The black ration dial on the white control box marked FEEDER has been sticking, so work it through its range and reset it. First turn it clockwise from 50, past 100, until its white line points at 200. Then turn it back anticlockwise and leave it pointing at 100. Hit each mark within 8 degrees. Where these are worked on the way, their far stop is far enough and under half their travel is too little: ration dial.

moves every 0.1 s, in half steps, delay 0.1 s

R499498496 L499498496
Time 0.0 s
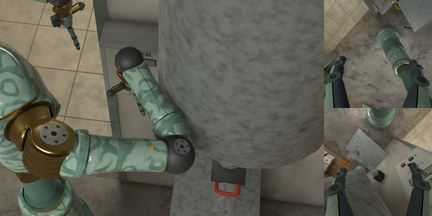C560 R484802432500600500439500579083t500451596i500549597e511767376 L438803485500600500561500421083t500550596i500451597e376765497

R499504496 L499504496
R499518496e496528501 L497518496e504522499
R499534496e494550501 L497534496e502540500
R498546498e494558501 L499546496e504550499
R498546498e494554501 L500546498e504548499
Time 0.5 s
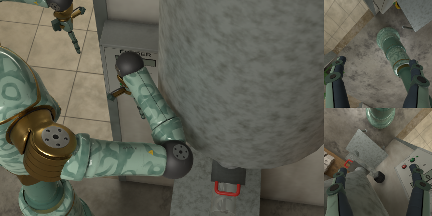C560 R485808432500600500439500579083t500450596i500549597e510773375 L438809485500600500561500421083t500550596i500451597e376770496

R499544496e496552501 L500542498e502544500
R499540496e498550500 L499540496e502544500
R499536496e498548502 L497536496e504544499
R499524496e499540504 L497522496e504538501
Re499522504
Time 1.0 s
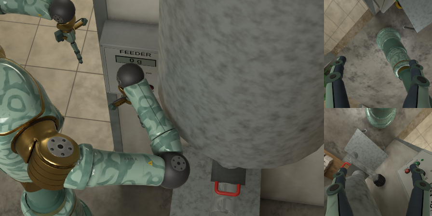C560 R484820432500600500439500579083t500450596i500549597e509789376 L438820485500600500561500421083t500550596i500451597e376783496

hold
hold
R497500496
hold
Re502492502
Re512466500 L500500498
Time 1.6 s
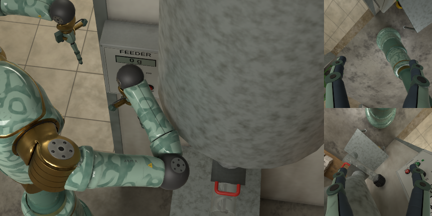C560 R484819432500600500439500579083t500450596i500549597e509790376 L438820485500600500561500421083t500550596i500451597e376784496

Re518446501
Re519438503 L499500496
Re514438508
Re511438506
Rt500505500i500492500
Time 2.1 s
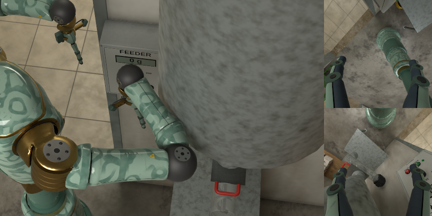C560 R484820432500600500439500579083t500450596i500549597e513777376 L438821485500600500561500421083t500550596i500451597e376784496

Rt500512500i500488500
R499500496t500512500i500489500
Rt500510499i500490499
Rt500507500i500489500
Rt500505500i500489500
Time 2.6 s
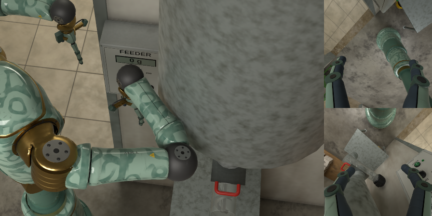C560 R484820432500600500439500579059t500465596i500535597e513777376 L438821485500600500561500421083t500550596i500451597e376784496

Rt500505500i500495500
Rt500505500i500496500
Rt500502500
Rt500504500i500485497
Rt500501500i500499500
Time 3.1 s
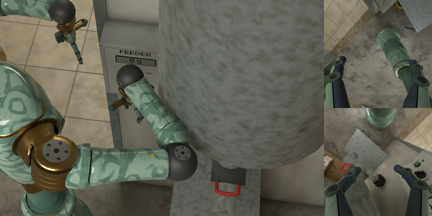C560 R484820432500600500439500579044t500471597i500526597e513777376 L438821485500600500561500421083t500550596i500451597e376784496

Rt500503500i500497500
R500506500502498500500i500506501
R499518504508494497500
R500536510517488493500
R503554516527484489500
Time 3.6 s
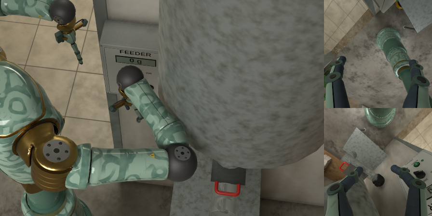C560 R484822433501600502437499578039t500474597i500524597e512778376 L438821485500600500561500421083t500550596i500451597e376784496

R502566520534480484500
R502570522538478475500
R501572526539474469500
R497570531536470461500
R494566536533466456500
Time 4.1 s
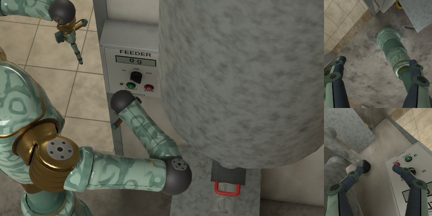C560 R485841441518591537420491560040t500474597i500525597e508792372 L438821485500600500561500421083t500550596i500451597e376784496

R494558538532464450500
R495548540533464445500e475542519
R493540540531462444500e474538523
R493532542530462442500e472536523
R493524542530462442500e472532525
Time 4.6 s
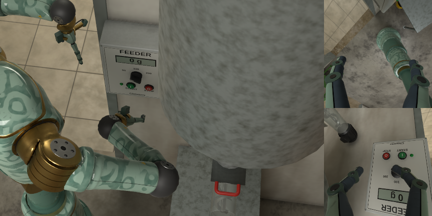C560 R484854451536566566407517533040t500474597i500525597e503801376 L438821485500600500561500421083t500550596i500451597e376784496

R492518544528462442500
R494512546526462443500
R496508545524464443500
R498504545523466445500
R499502543520470450500
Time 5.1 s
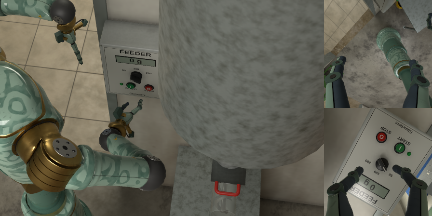C560 R483859466531522592423563510040t500474597i500525597e493809386 L438821485500600500561500421083t500550596i500451597e376784496

R501500538517474456500e478502547
R500498533514478465500
R503498526510484474500
R503498518507490481500
R502496512504494487500
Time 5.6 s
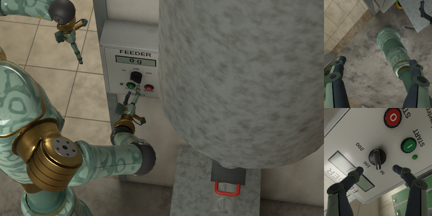C560 R482859475516503599446584506040t500474597i500525597e489810394 L438821485500600500561500421083t500550596i500451597e376784496

R499498504503496493500
R500498500
hold
hold
hold
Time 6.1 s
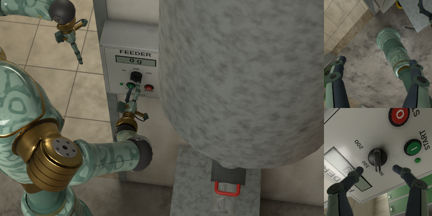C560 R483859478513500599451587506040t500474597i500525597e487810396 L438821485500600500561500421083t500550596i500451597e376784496

hold
hold
R499496492
hold
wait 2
R501498504t500505500i500495500
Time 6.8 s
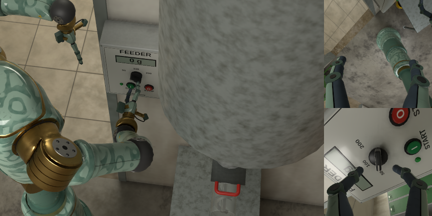C560 R483859477513500599451587506040t500474597i500525597e488810396 L438821485500600500561500421083t500550596i500451597e376784496

R502498512
R503498516t500505500i500495500
R503498516t500505500i500495500
R501498516t500506500i500495500
R500498514t500506500i500495500
